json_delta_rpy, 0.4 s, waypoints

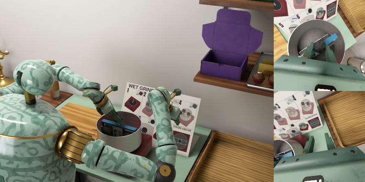R 529 -384 289, 57 -1 -82, -3 -100 0, 36. L 476 -117 233, 43 -33 -84, -60 -80 1, 38. Base. Camera -576 -970 1133, 71 50 -49, 57 -82 -2

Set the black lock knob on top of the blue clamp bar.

{"right": {"position": {"x": -0.2, "y": 0.1, "z": 0.3}}, "left": {"position": {"x": -0.8, "y": 0.2, "z": -10.7}, "rotation": {"roll": 0.4, "pitch": 0.0, "yaw": 0.2}, "grip": 0.00}, "base": {"forward": 0.0, "left": -0.1, "turn_left": 0.0}}
